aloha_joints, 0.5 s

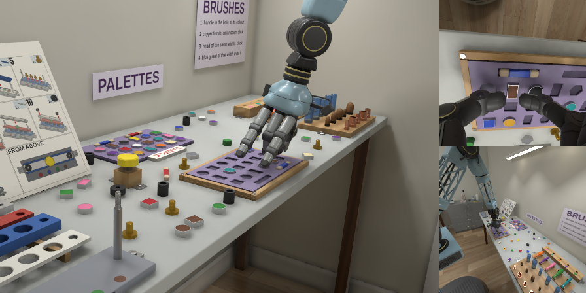R joints 6 29 11 133 -18 9 -52, 575 48 31, 18 6 -98, 29 95 11, 18, tips 0 -22 157, 30 123 159, 0 19 160, -30 120 161. Torso joints 450. Camera 489 1177 375, 18 -94 -29, -98 -21 6
[0.106, 0.503, 0.198, 2.315, -0.314, 0.155, -0.906, 0.12, 0.000, -0.022, 0.157, 0.030, 0.123, 0.159, 0.000, 0.019, 0.160, -0.030, 0.120, 0.161, 0.450]

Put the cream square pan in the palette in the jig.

[0.427, 0.461, 0.406, 2.334, -0.265, 0.318, -1.418, 0.18, 0.000, -0.026, 0.157, 0.030, 0.125, 0.157, 0.000, 0.024, 0.160, -0.030, 0.125, 0.157, 0.450]
